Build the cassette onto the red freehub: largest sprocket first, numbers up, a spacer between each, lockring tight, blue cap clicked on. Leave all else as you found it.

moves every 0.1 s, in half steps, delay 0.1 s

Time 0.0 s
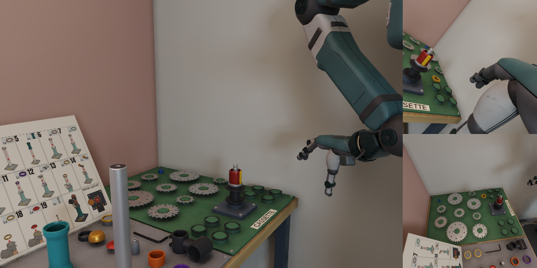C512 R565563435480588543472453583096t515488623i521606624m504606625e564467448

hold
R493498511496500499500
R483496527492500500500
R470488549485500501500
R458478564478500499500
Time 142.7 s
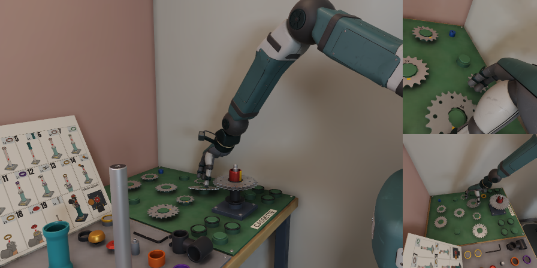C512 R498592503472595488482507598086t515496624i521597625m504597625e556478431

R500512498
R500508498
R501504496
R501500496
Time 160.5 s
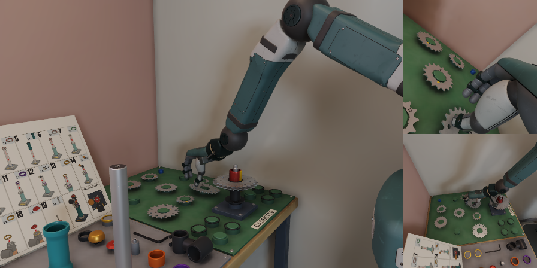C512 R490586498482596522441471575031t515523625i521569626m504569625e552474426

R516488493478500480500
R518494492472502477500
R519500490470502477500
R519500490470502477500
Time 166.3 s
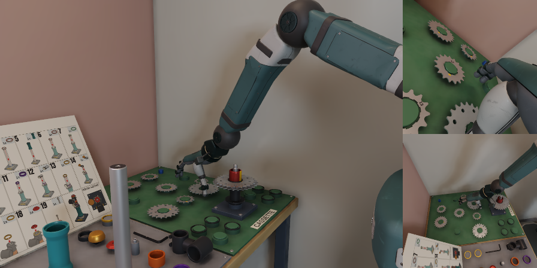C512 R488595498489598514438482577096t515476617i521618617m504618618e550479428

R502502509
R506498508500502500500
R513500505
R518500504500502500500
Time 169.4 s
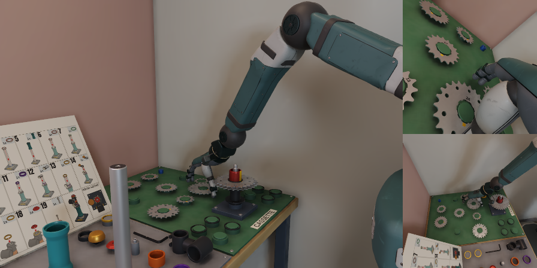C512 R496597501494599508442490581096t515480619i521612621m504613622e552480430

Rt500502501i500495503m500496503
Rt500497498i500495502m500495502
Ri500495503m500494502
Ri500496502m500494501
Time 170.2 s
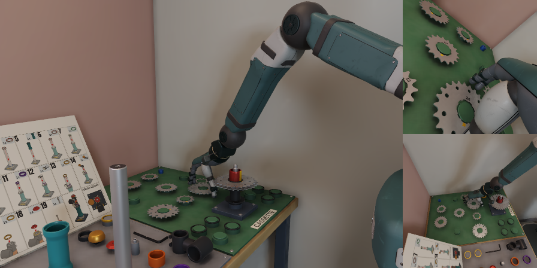C512 R496597501494599508442490581096t515478617i521602625m504600625e552480430

Ri500495500m500495500
Ri500497500m500495500
Ri500497500m500495500
Ri500496500m500495500
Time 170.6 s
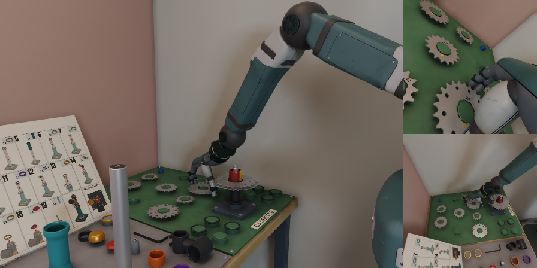C512 R496597501494599508442490581096t515478617i521596626m504594625e552480430

Rm500495500
Ri500497500m500495500
Ri500497500m500499500
R500500500i500497500
Ri500497500m500501500
Rt500501501i500501500m500499500
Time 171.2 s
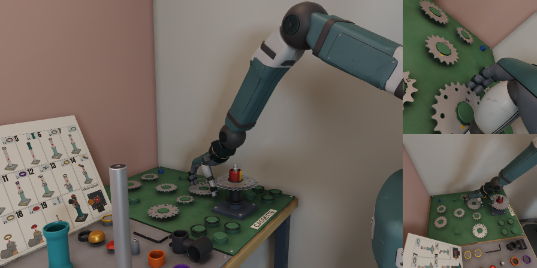C512 R496597501494599508442490581096t515478617i521590626m504591625e552480430

Rt500505502i500499500m500498500
hold
Ri500498500
Ri500497500m500497500
Rt500502501
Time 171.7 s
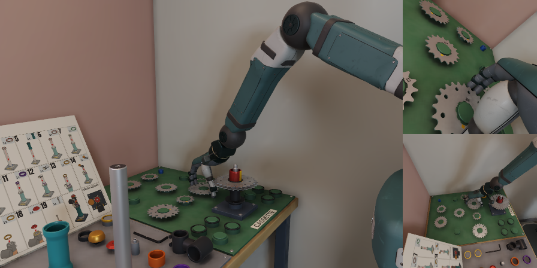C512 R496597501494599508442490581096t515480619i521591625m504591625e552480430

hold
Rt499502501
R500496500
R500494500
R500492500
R500492500
R500494500
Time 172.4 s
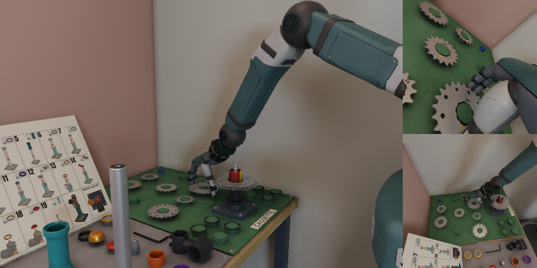C512 R496596501494599508442490581096t515480619i521590625m504591625e553479430

hold
hold
R500482500
R500464500500498498500
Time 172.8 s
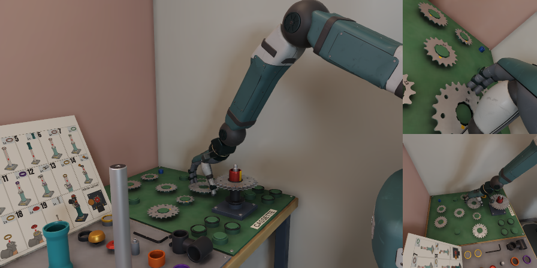C512 R496595501494600508442490581096t515480619i521590625m504591625e553478429

R501442496501496496500
R504426493501494496500
R504414493503492495500
R505410489504490493500
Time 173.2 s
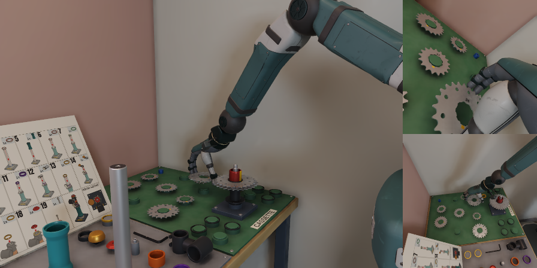C512 R497582500496600509439490578096t515480619i521590625m504591625e557468424

R505408487504490493500
R510412482504490493500
R520434468503492495500
R529460453503494497500
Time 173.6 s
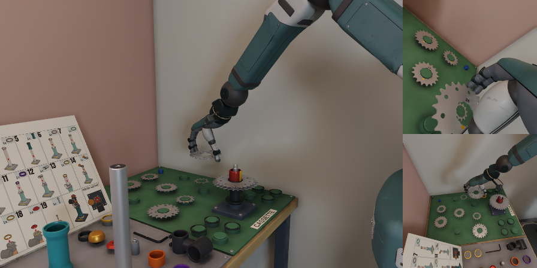C512 R498563497500599512433491573096t515480619i521590625m504591625e562457415

R533482446
R536494443
R538500441
R538500441498498500500
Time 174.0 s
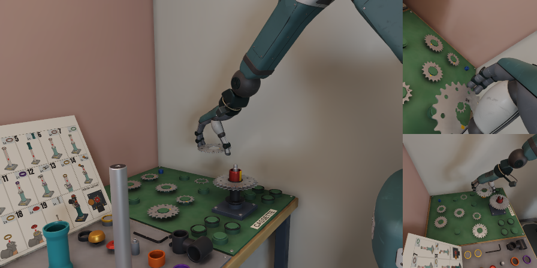C512 R506560485501599513431491572096t515480619i521590625m504591625e568449407

R538502441
R536502443
R535506447
R532512452
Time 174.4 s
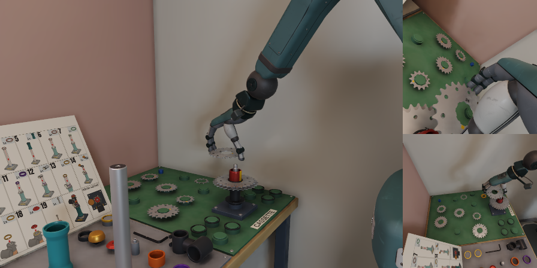C512 R515561471500599513431491571096t515480619i521590625m504591625e573444400

R522522468
R509530486
R503534497
R500532500
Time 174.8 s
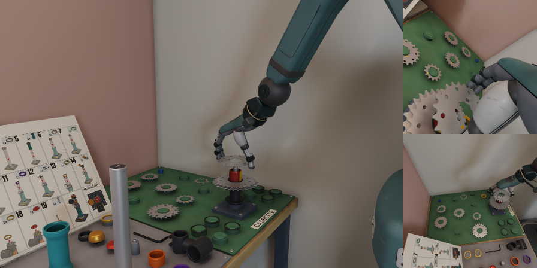C512 R518567466501599513430491571096t515480619i521590625m504591625e572445401

R500518500
R500506500
hold
hold
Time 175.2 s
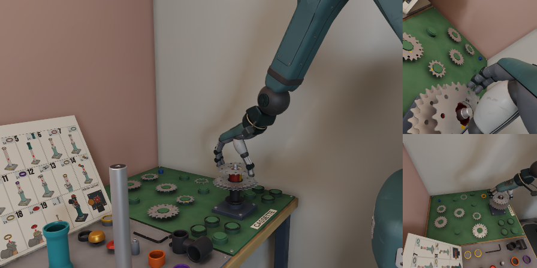C512 R518569466501599513430491571096t515480619i521590625m504591625e571446403

R500502500
R500506500
R500508500
R500508500
hold
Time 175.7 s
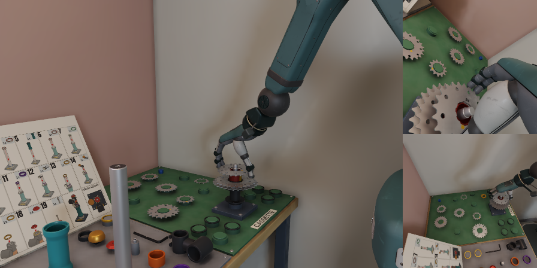C512 R518570466501599513430491571096t515480619i521590625m504591625e570447404

R500502500
hold
hold
hold
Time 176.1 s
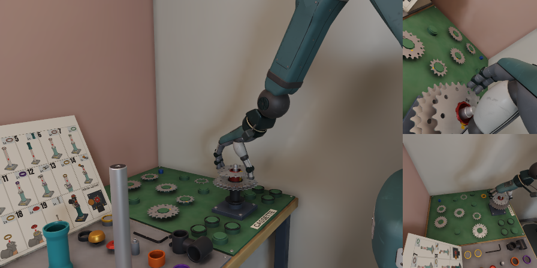C512 R518571466501599513430491571096t515480619i521590625m504591625e570447404

hold
R500502500
hold
R500500500500504502500
R501500502499506504500
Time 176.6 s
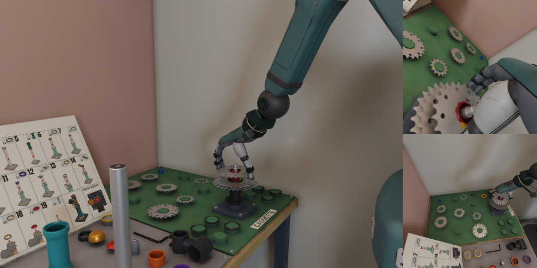C512 R518571466500599512431491571096t515480619i521590625m504591625e570447404

R501500502497504503500
R500500500497504503500
R500500500497504503500
R501500502t502502500
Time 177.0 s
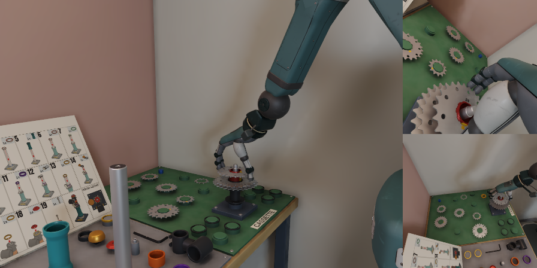C512 R518571466498599511434491574096t514480619i521590625m504591626e570447404

R501500502500502500500
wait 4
R503500503
hold
hold
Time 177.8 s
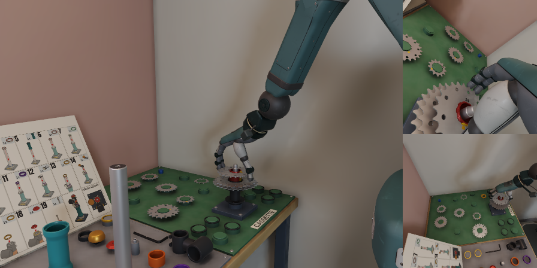C512 R518572467498599511434491575096t515480618i521590625m504591626e570447405

hold
R501502502
R501504502
R502508500
R500510500
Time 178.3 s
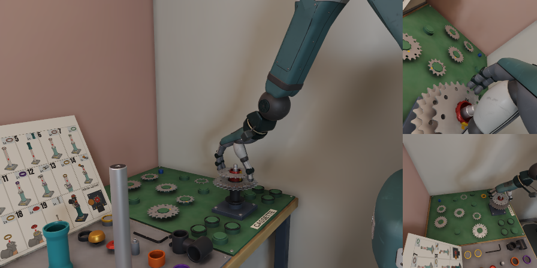C512 R518572467498599511434491575096t515480618i521590625m504591626e569448405

R500512500
R502512500
R502508500
R502504500t500502501i500499500m500499500
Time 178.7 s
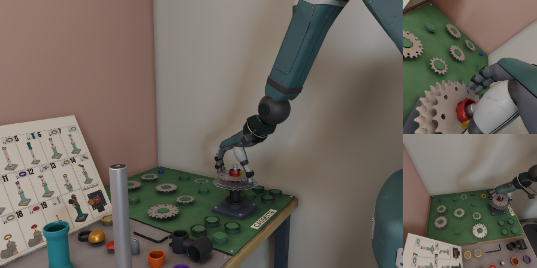C512 R518575467498599511434491575096t515480618i521590625m504591626e568449407

Rt500501500
Rt497499500i500501500m500501500
Rt500496498i500503500m500503500
Rt505496498
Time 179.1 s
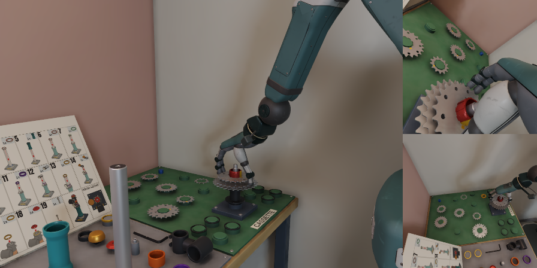C512 R518575467498599511434491575096t514478617i521592625m504592626e568449407

Rt499499499i500506500m500506500
Rt501503502i500513499m500513500
Rt499506504
Rt500508505
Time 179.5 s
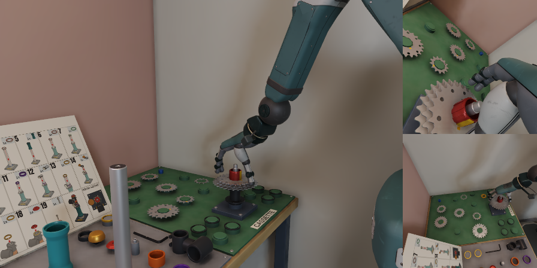C512 R518575467498599511434491575096t516478618i521605625m504604626e568449407

Rt500509505
Rt500508504
R498500501t503508504
Rt500508503
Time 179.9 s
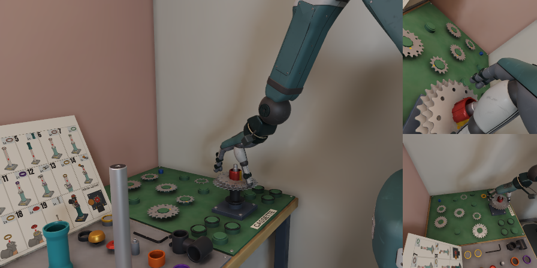C512 R518575467498599510434491575096t516484622i521605624m504606626e568449407

Ri500502499m500501499
Rt499496497i500513492m500512492
Rt500489492i500514492
Rt500488491i500513492m500511493
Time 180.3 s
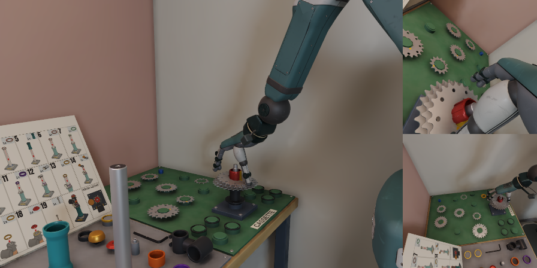C512 R518575467498599510434491575096t515481620i521614620m504615620e568449407

Rt501490492i500505496
Rt499496497
Rt500500501m500501500
hold
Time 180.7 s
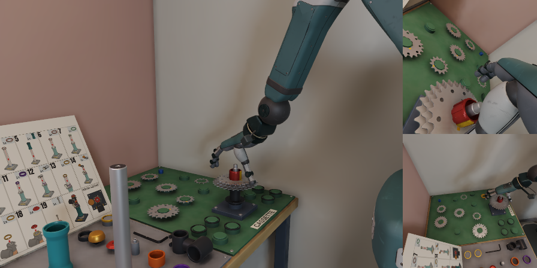C512 R518575467498599511434491575096t515472614i521619616m504620617e568449407

hold
Rt500501500
hold
hold
hold
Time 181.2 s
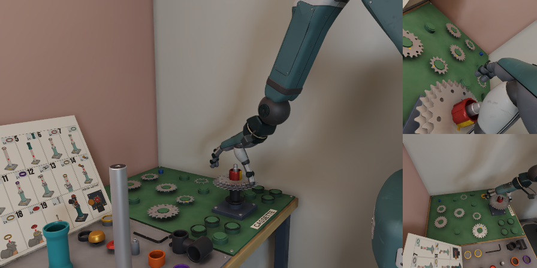C512 R518575467498599511434491575096t515475615i521619616m504620617e568449407

hold
hold
R500500498500500500500
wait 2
R500498502m500498501
R500484502t500509506i500489508m500488508
R500466500t500511507
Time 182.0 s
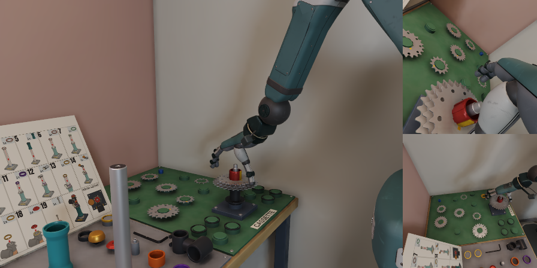C512 R518574467498599510434491575096t515475615i521619616m504619618e569448406

R501442496t500510506i500485508m500488506
R499430487500498500500t500506503i500483504m500487502
R496442456498494500500t500514503i500486502m500487501
R493466424496490499500t500513502i500489500m500488500
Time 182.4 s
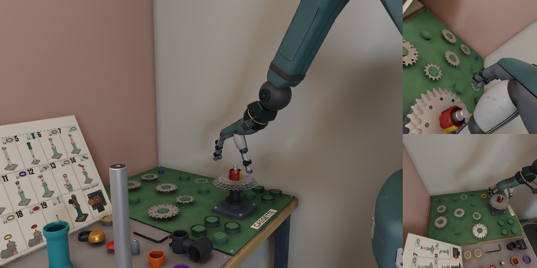C512 R518562465498599511434490574096t515486622i521599626m504602625e575442396

R493486404496486499500i500489500m500488500
R493500398496484499500t500512500i500488500m500488500
R491510395494482499500t500512500i500488500m500488500
R490522403494484499500t500512500i500495500m500489500
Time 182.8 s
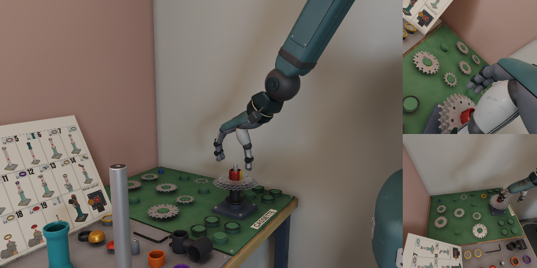C512 R516560442497600507425493566064t515505624i521583625m504585625e579438386

R492554437494490499500t500511500i500495500m500495500
R494586472494498499500t500504500m500496500
R495600497494504499500t500503500
R497594503494504499500t500499500m500499500
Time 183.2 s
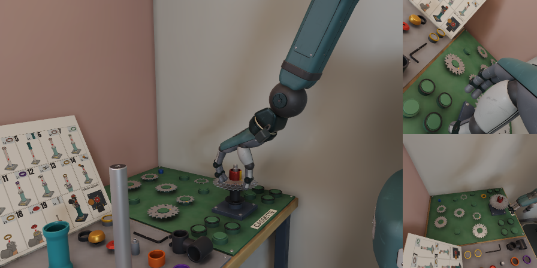C512 R515573434498600504423496563050t515513624i521578626m504579625e568444394

R501572504496504499500t500506500i500496500m500498500
R501548504t500503500i500499500m500499500
R501524502t500505500i500497500m500498500
Rt500499500i500502500m500501500
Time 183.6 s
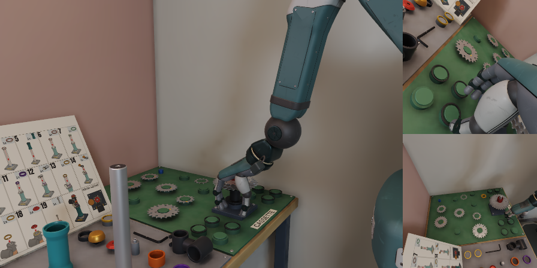C512 R515587435499600501424498565045t515517624i521576626m504577625e559451402

Rt500499500m500501500
Ri500502500
hold
hold
R500516502500502500500
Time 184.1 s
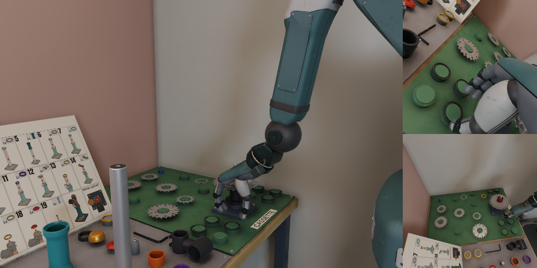C512 R515587435499600502424498565046t515516624i521577626m504578625e559451402

R500532502
R500534502
R500528502500500500500
R500522502
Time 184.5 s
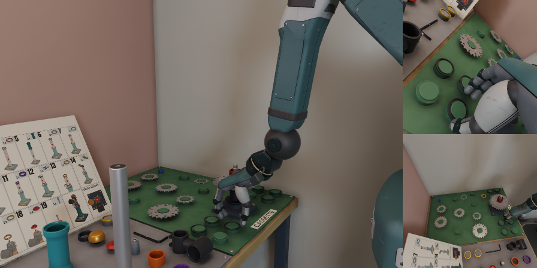C512 R515593435499600501424498565046t515516624i521577626m504578625e555455406

R500518500
R500510500
hold
hold
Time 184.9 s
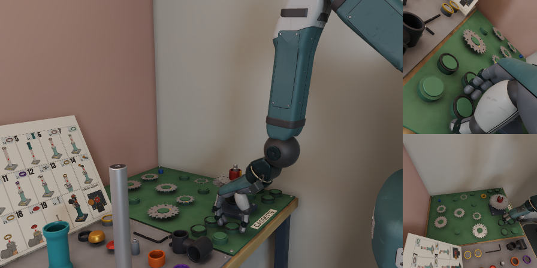C512 R515596435499600501424498565046t515516624i521577626m504578625e553457407

Rt500505500i500495500m500495500
hold
Rt500505500i500495500m500495500
Rt500505500i500494500m500495500
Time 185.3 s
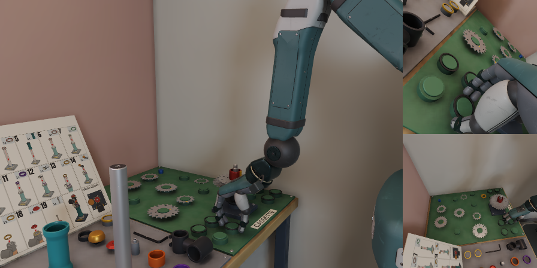C512 R515596435499600501424498565038t515520625i521573626m504573625e553457407

Rt500499500i500499500m500495500
Rt500502500i500498500m500499500
Rt500507499i500497499m500500499
Rt500507499
Rm500498499
